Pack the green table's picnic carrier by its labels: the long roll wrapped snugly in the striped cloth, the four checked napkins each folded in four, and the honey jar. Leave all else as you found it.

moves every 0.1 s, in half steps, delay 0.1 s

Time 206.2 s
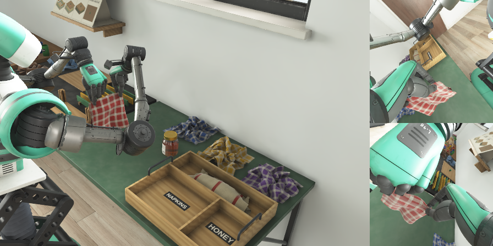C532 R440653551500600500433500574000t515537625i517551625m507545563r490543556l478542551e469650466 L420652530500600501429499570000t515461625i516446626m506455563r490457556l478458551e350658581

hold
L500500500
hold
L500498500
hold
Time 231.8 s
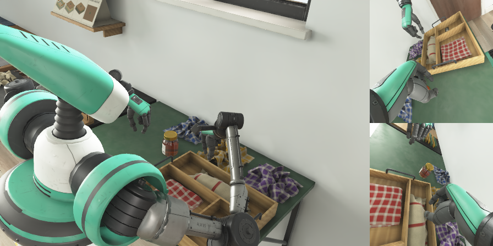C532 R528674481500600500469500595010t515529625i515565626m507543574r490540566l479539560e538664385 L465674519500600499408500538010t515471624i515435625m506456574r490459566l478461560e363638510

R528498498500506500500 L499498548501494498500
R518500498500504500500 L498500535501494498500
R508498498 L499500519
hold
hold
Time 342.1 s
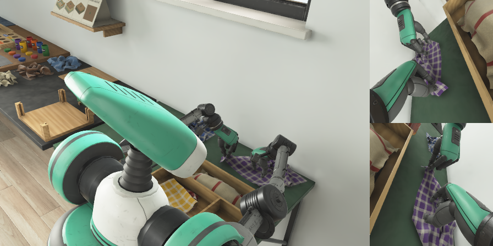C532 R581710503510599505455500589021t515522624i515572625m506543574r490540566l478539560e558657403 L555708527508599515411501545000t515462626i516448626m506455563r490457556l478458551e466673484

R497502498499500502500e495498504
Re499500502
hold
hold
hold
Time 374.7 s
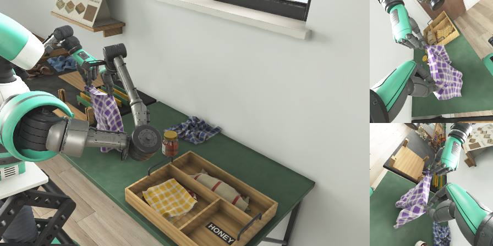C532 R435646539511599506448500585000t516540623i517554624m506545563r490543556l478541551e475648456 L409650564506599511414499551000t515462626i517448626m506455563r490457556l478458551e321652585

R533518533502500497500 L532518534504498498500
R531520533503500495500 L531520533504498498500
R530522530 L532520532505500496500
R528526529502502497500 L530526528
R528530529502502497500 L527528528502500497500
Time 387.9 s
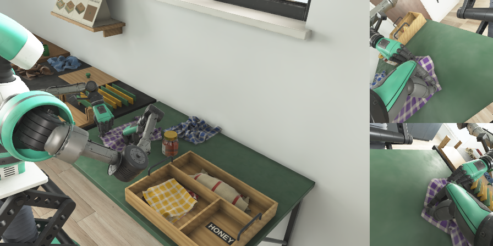C532 R451717544500600500405500532000t515539625i516553626m507544567r491540559l479540553e464669458 L415716570500600500441500581000t515463625i516448626m506456566r490460559l479461553e323673573

Rm500500497r499501498 Lm500499498r500499498l500499499
Rm500501498 Ll500499499
Rr500501499l500501499 Lm500499499r500499499
R497506501m500501499 L501506498r499499499l500499499
Rr500502499 Lr499498499
hold
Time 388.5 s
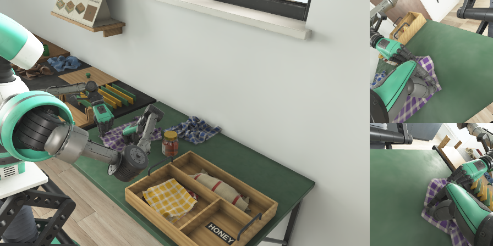C532 R450717544500600500405500532000t515539625i516553626m507545563r490542556l478541551e463669458 L415716570500600500441500581000t515463625i516448626m506455563r490458556l478459551e323673573

hold
hold
R500504500 L498504499
hold
R500506500 L500506500
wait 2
R501500498500504500500 L500498500500498500500
R501492496500508500500 L499490502500496500500
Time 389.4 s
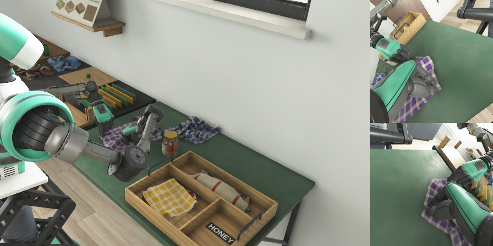C532 R450717544500600500405500532000t514539625i516553626m507545563r490543556l478541551e463669458 L415716570500600500441500581000t515463625i516448626m506455563r490457556l478458551e323673573

R503480492499512502500 L498480503500494500500
R504468491500514500500 L499470504500492500500
R504464491500514500500 L499466504500492500500
R504466491502514501500 L498466506500492500500
R504474491501512503500 L497472505500494500500
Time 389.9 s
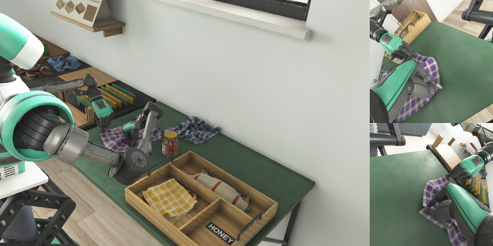C532 R451712542500600500409500542000t515539625i516553626m507545563r490543556l478541551e465669453 L415711571500600500437500577000t515463625i516448626m506455563r490457556l478458551e321672574

R505482493500510500500 L498480503500496500500
hold
R500496500
hold
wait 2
R501490496500506500500 L500488500500498500500
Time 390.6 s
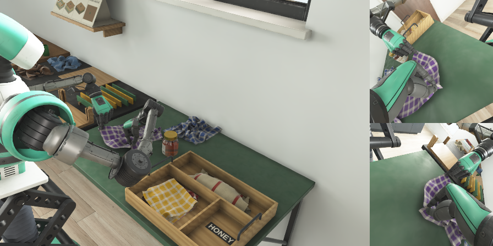C532 R452707541500600500412500548000t515539625i516553626m507545563r490543556l478541551e466668451 L415707571500600500434500575000t515463625i516448626m506455563r490457556l478458551e321670575

R502476494500512500500 L499474502500494500500
R504460491503518499500 L498458503501492498500
R505450486503522499500 L497450505501490498500
R503446485501524498500 L497444505503488499500
R500444486501526498500 L498444503503488499500
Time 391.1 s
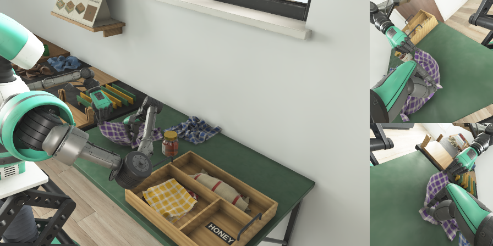C532 R453701540500600501418500557000t515539625i516553626m507545563r490543556l478541551e468667446 L415700572501600500431500572000t515463625i516448626m506455563r490457556l478458551e319668576

R497444486501526498500 L496446502501488498500
R497444486503524499500 L496446502501490498500
R495444487503520499500 L496444502501490498500
R493446485501518498500 L496444502501490498500
R490446486501514498500 L494446498501492498500
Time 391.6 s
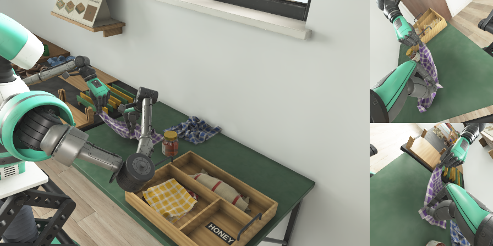C532 R452685536502600503434499575000t515539625i516553626m507545563r490543556l478541551e471663439 L414684573502600503423500564000t515463625i517448626m506455563r490457556l478458551e318664579

R489446488500508500500 L492446494501494498500
R489446488500506500500 L491446489502494501500
R489446488501506498500 L490446486502494501500
R487446487e512476501 L487446484
R484448484501504498500 L484448481501496498500
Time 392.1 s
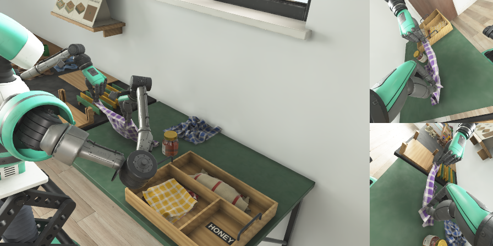C532 R450671532504600503441500581000t515539625i516553626m507545563r490543556l478541551e473659438 L412670571503600504419500559000t516463625i517448626m506455563r490457556l478458551e318660581

R482450483501506498500 L482450480501494498500
R481450482500506500500 L481450478501494498500
R480450479500504500500 L480452476500494500500
R480454476501504498500 L478454475500496500500
R477456474501504498500 L477456474500496500500
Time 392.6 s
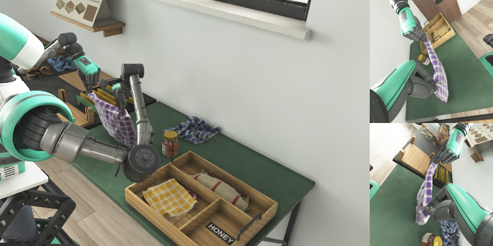C532 R446659528505600504444500583000t515539625i516553626m507545563r490543556l478541551e475653438 L407658567504600506417500555000t516463625i516448626m506455563r490457556l478458551e318655583

R473460472 L474458470
R470462470499502502500 L471462468500498500500
R468464468499502502500 L469466467
R467468467500502500500 L468468466
R465470466500502500500 L466470465499498502500
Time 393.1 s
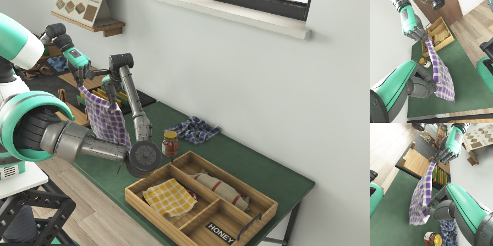C532 R438647520505600504446499584000t515539625i516553626m507545563r490543556l478541551e477649438 L400646558504600506415500552000t516463625i517448626m506455563r490457556l478458551e316651584

R464474463 L464474463
R464476463500502500500 L466476465500498500500
R470484470 L472482471
R479490478 L479488478
R490494490 L488494489499500502500
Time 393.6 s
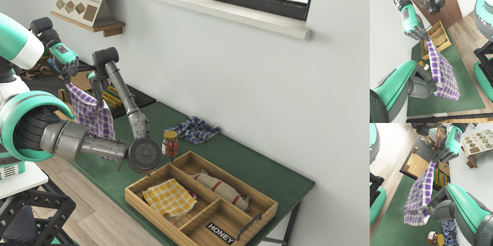C532 R429641511506600505448499585000t515539625i516553626m507545563r490543556l478541551e478646436 L391639549504600506414500551000t516463625i516448626m506455563r490457556l478458551e313648585

R497498498 L497498498
hold
hold
hold
hold
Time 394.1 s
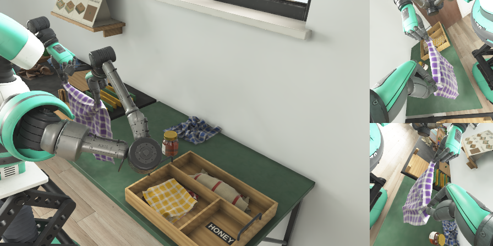C532 R428640510506600504448499585000t515539625i516553626m507545563r490543556l478541551e478645436 L389639548503600506414500551000t516463625i516448626m506455563r490457556l478458551e313647585

hold
hold
hold
hold
hold
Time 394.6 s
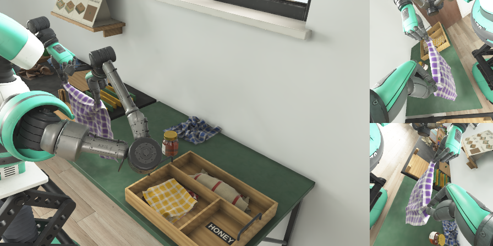C532 R428640510506600504448499585000t515539625i516553626m507545563r490543556l478541551e478645436 L389639548503600506414500551000t516463625i516448626m506455563r490457556l478458551e313647585

hold
hold
hold
hold
hold
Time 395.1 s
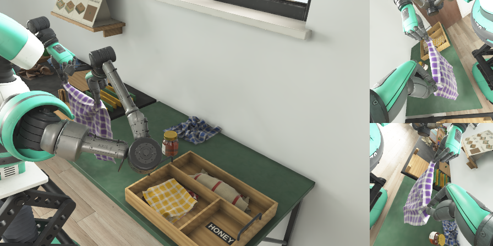C532 R428640510506600504448499585000t515539625i516553626m507545563r490543556l478541551e478645436 L389639548503600506414500551000t516463625i516448626m506455563r490457556l478458551e313647585

hold
hold
hold
hold
hold
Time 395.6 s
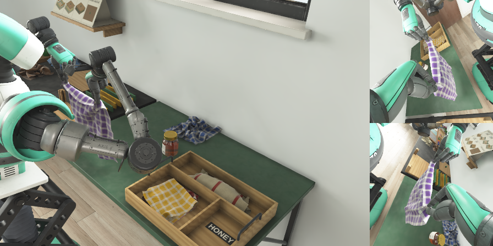C532 R428640510506600504448499585000t515539625i516553626m507545563r490543556l478541551e478645436 L389639548503600506414500551000t516463625i516448626m506455563r490457556l478458551e313647585

hold
hold
hold
hold
hold
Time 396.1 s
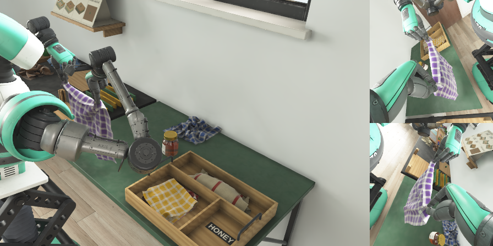C532 R428640510506600504448499585000t515539625i516553626m507545563r490543556l478541551e478645436 L389639548503600506414500551000t516463625i516448626m506455563r490457556l478458551e313647585

hold
R502508501 L500508500
R503518502 L501520503
R508530506498502499500 L506532509
R515536510 L511538515
R522534518 L517534521501500498500
R527528524501500498500 L522528527504500498500
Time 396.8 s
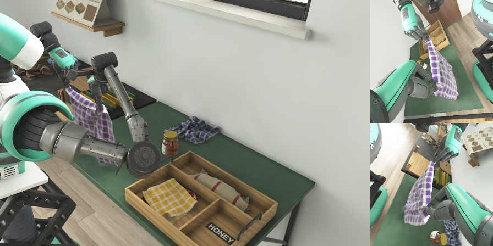C532 R430646511506600503449500586000t515539625i516553626m507545563r490543556l478541551e477648434 L391645550503600506414500551000t516463625i517448626m506455563r490457556l478458551e309650583

R531520529502500497500 L529520532504500498500
R532516532 L532516532
R531514533501500498500 L532514532501500498500
R531514533502500497500 L532514532504500498500
R532512532 L532512532
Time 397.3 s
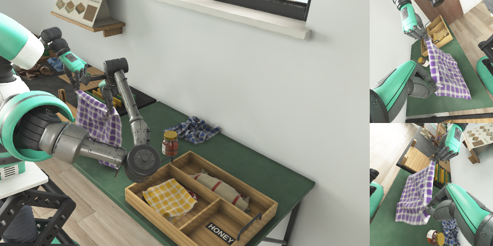C532 R437651518507600504448500586000t515539625i516553626m507545563r490543556l478541551e476651434 L397650557504600507414500551000t516463625i516448626m506455563r490457556l478458551e312653583

R532512532502500497500 L532512532504500498500
R532512532502500497500 L532512532504500498500
R533512533503500495500 L533512533505500496500
R533512533503500495500 L532512532
R532512532 L531512533504500498500
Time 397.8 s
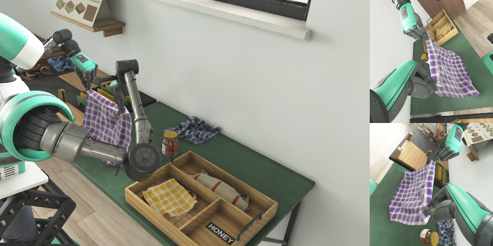C532 R446655527510599506448500586000t515539625i516553626m507545563r490543556l478541551e476652438 L407654566506599511414500551000t516463625i516448626m506455563r490457556l478458551e317655583

R532512532502500497500 L531514533504500498500
R530514530503500495500 L532516532505498496500
R528520529 L528520529
R527524528502500497500 L527522528504500498500
R527528528502500497500 L526528525504500498500
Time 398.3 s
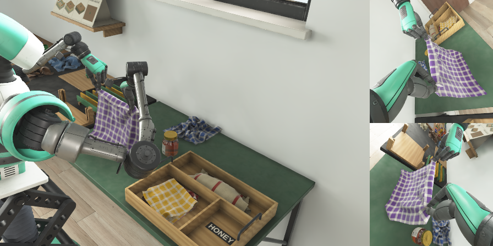C532 R455659536513599508448500586000t515539625i516553626m507545563r490543556l478541551e475653442 L415658575508599514414500551000t516463625i516448626m506455563r490457556l478458551e322656583

R526530525502500497500 L526530525502500497500
R523532523502500497500 L525532524502500497500
R523534523502500497500 L523534523504500498500
R521536522502500497500 L521536522504500498500
R522534520502502497500 L520534521
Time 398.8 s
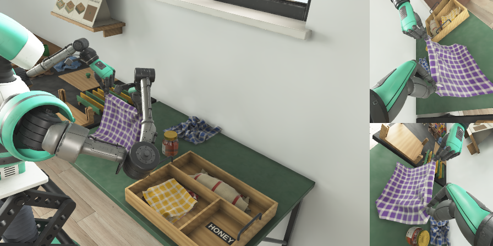C532 R462668543516598509448500585000t515539625i516553626m507545563r490543556l478541551e474656444 L422667582510598516414500551000t516463625i516448626m506455563r490457556l478458551e325659582

R518528517 L515528517
R511520512501500498500 L511520512503500499500
R505510506 L505510506
L502502501501500498500
hold
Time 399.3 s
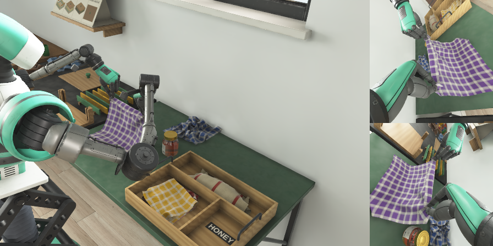C532 R466674547517598510448500586000t515539625i516553626m507545563r490543556l478541551e473658446 L426673586510598518414500551000t516463625i516448626m506455563r490457556l478458551e327661581

hold
L500500500
hold
R500500500
R505506503 L504506505
R510514507 L509514508499502502500
R512526511499500502500 L510526510496504502500
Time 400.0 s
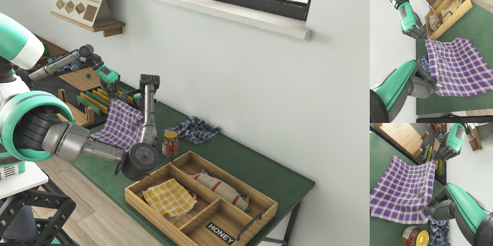C532 R466675547517598510448500586000t515539625i516553626m507545563r490543556l478541551e473658446 L427674586511598518414500551000t516463625i516448626m506455563r490457556l478458551e327661581

R512536511498500506500 L510536510495504504500
R507540505498498506500 L502542504495504504500
R498540496497498505500 L495542497495506504500
R489540488497498505500 L488538489495506504500
R484538484497498505500 L484536484493506503500
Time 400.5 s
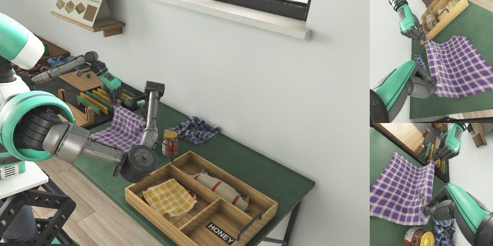C532 R468684549513599508448500585000t515539625i516553626m507545563r490543556l478541551e472661446 L428683587508599513416500555000t516463625i516448626m506455563r490457556l478458551e328663580

R482532480497496505500 L479532478495506504500
R480528476495496507500 L477528474495506504500
R477524474495496507500 L475522473495508504500
R473522472497496505500 L473520472495508504500
R473522472498496503500 L473522472495506504500
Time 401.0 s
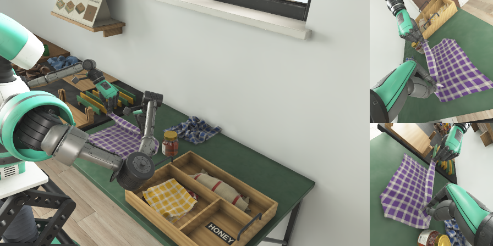C532 R463692543508600505445500584000t515539625i516553626m507545563r490543556l478541551e470664441 L422692582506600508420500560000t516463625i516448626m506455563r490457556l478458551e323666578

R475524473498496503500 L475524473495506504500
R477526474497496505500 L474526475496506502500
R477528474 L475526476498506503500
R475526476498498503500 L475528476498506503500
R475528476496496502500 L475528476498506503500
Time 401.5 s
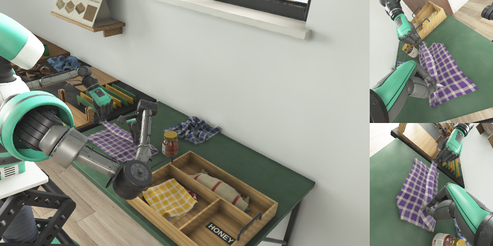C532 R456699536505600503442500582000t515539625i516553626m507545563r490543556l478541551e469667434 L416698575503600504423500564000t516463625i516448626m506455563r490457556l478458551e317668576

R477528477493496500500 L475528476499506504500
R478528480489496498500 L477528474502506508500
R478530480486496495500 L478530475504506512500
R478530480485496494500 L480528476504506512500
R480524484489498495500 L482524480503504509500
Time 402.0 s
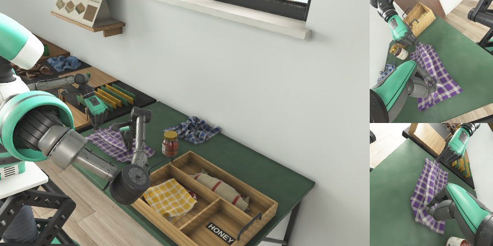C532 R450707530506600496440507579000t515539625i516553626m507545563r490543556l478541551e467668432 L409706568497600505427495568000t515463625i516448626m506455563r490457556l478458551e313669574

R486516488491498496500 L486518485503502507500
R493508493 L493508493502502504500
hold
hold
hold
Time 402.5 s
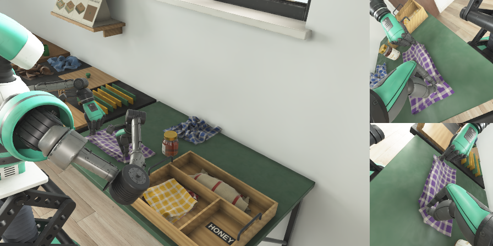C532 R447711527509599489439514578000t515539625i516553626m507545563r490543556l478541551e467669432 L406710565492599507429489570000t515463625i516448626m506455563r490457556l478458551e312669574

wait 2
R498502499497500498500 L498502499503500502500
R496506499495498494500 L497506498505500506500
R493510500491498492500 L497510498507500507500
R493514500490496490500 L497514498509500508500
R490514500487496491500e503496524 L495514497512500511500
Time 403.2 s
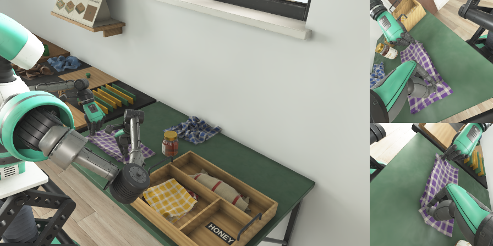C532 R446712527512598486439519577000t515539625i516553626m507545563r490543556l478541551e467669434 L406711565489599511430485569000t515463625i516448626m506455563r490457556l478458551e313670574

R493514500487498491500 L495514497512500511500
R494510498491498492500 L497510498509500508500
R496508499493498493500 L497508498507500507500
hold
hold
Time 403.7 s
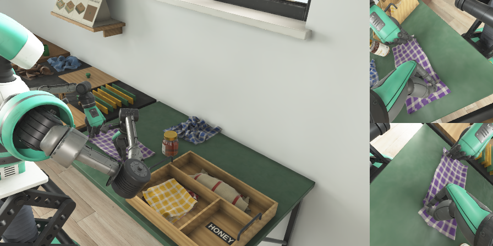C532 R444715526519596478439530573000t515539625i516553626m507545563r490543556l478541551e467669440 L405714564482597518431474568000t515463625i516448626m506455563r490457556l478458551e316670574

R501500498
hold
Rt502519493 Lt501480492i503519492
R502500497t501511496i502487495m500500503r500499502l500499501 L498500503t501487495i502511495m500500502r500501502l500501501
R503500495t501497499i500503499m500499506r500499504l501498506 L495500504t500501498i500496499m500501506r500501503l501502505
R503498495t501487500i499514500m500497509r500497507l501498505 L494500505t499512499i497486499m500503509r500502508l500501506
R503498495t501485500i499515499m500499508r500498508l500499504 L494498505500502500500t500515500i498483500m500501507r500501505l501502507
